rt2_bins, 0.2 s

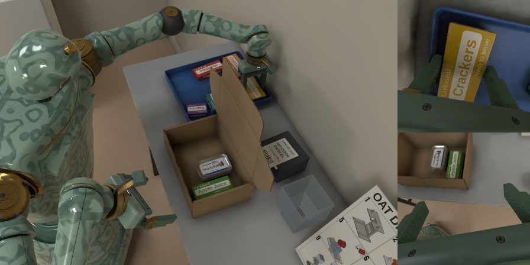R 445 -161 244, 49 50 -72, 72 -70 0, 110. L 648 449 35, 4 -9 -100, -87 -49 1, 62. Base. Camera 604 -543 1005, -10 61 -79, 99 16 0

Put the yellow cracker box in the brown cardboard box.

0 128 128 128 128 128 128 0 127 128 128 128 128 128 120 128 128 128
